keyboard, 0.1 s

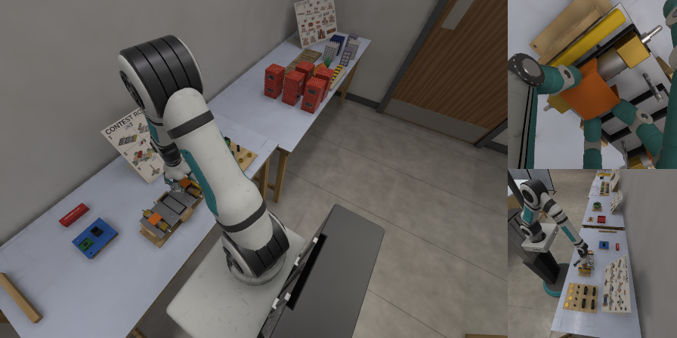R -294 774 488, 0 100 0, -59 0 -80, 41, tips 0 -29 145, 89 -29 145, 16 23 145, -16 23 145, -89 -29 145. Base. Camera 1735, 0 81 59, 100 0 0

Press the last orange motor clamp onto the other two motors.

> d1 f1 x15
